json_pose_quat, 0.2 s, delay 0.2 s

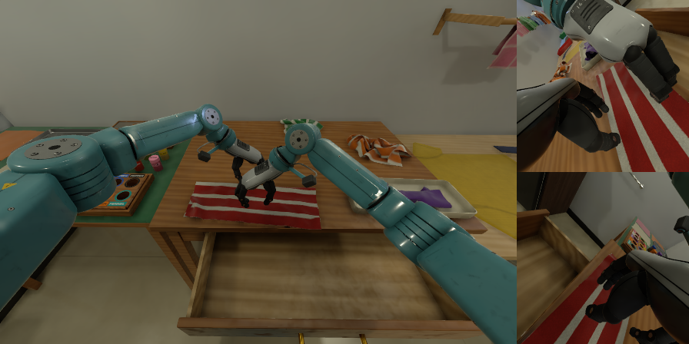R 517 6 887, 0 1 -100, -7 100 1, 40, tips 15 20 124, 21 75 125, 4 75 126. L 614 28 888, 0 -1 -100, -7 100 -1, 40, tips 15 -19 124, 21 -74 126, 4 -75 125. Base. Head 0 42. Camera 176 0 1308, 74 0 -67, 0 -100 0
{"right": {"position": [0.517, 0.006, 0.887], "rotation": [0.000, 0.033, -0.999, -0.005], "gripper": 0.040, "thumb": [0.015, 0.020, 0.124], "index": [0.021, 0.075, 0.125], "middle": [0.004, 0.075, 0.126]}, "left": {"position": [0.614, 0.028, 0.888], "rotation": [0.001, 0.034, -0.999, 0.007], "gripper": 0.040, "thumb": [0.015, -0.019, 0.124], "index": [0.021, -0.074, 0.126], "middle": [0.004, -0.075, 0.125]}, "base": [0.000, 0.000, 0.000], "head": [0.001, 0.734]}

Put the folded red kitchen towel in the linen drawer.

{"right": {"position": [0.518, 0.008, 0.884], "rotation": [0.000, 0.024, -1.000, -0.005]}, "left": {"position": [0.614, 0.026, 0.885], "rotation": [0.001, 0.025, -1.000, 0.007]}}
